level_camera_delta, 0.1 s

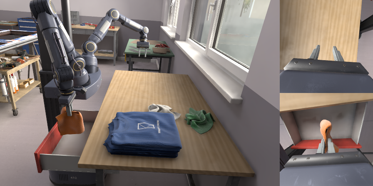R -335 538 887, 0 99 10, -1 10 -99, 9. L 48 405 1725, 0 91 -42, -100 0 1, 44. Base. Camera 1421, 3 41 91, 100 -7 0

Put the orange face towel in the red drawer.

R500527499502500500496 L500500500 B500500500
